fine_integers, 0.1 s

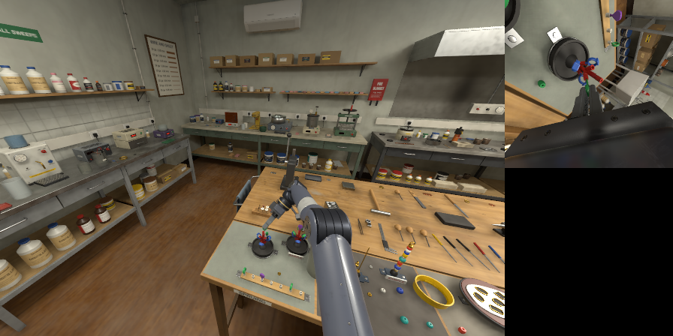R 599 244 115, -44 56 -71, -82 8 57, 5. Base. Camera 31 175 709, 87 20 -46, 23 -97 0
59907,24358,11511,17480,-23017,-11984,542,0,0,0

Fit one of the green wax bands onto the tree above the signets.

59633,24339,10957,17479,-23013,-11980,0,5,-1,0
